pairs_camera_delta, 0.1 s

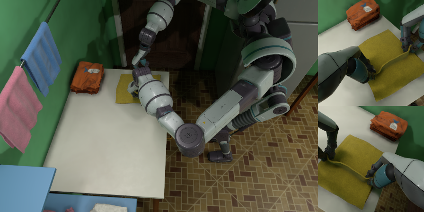R -94 -219 1560, 38 68 62, -93 26 28, 0, tips 20 48 154, 35 62 155, 4 59 154. L -99 -72 1444, 41 42 81, 91 -10 -41, 0, tips 21 -45 154, 32 -62 155, 5 -59 153. Base. Camera 1963, 1 -59 -81

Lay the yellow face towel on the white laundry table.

R: position x=-5 y=+6 z=+9 rotation rx=-0.1 ry=+0.5 rz=-0.3 thumb thumb_x=+4 thumb_y=+31 thumb_z=-13 index index_x=-6 index_y=-17 index_z=-8 middle middle_x=+2 middle_y=-8 middle_z=-4 | L: position x=-4 y=+5 z=+9 rotation rx=+0.3 ry=+0.6 rz=-0.5 thumb thumb_x=+3 thumb_y=-32 thumb_z=-13 index index_x=-4 index_y=+19 index_z=-9 middle middle_x=+1 middle_y=+7 middle_z=-4 | base forward=+0 left=+0 turn_left=+0.0
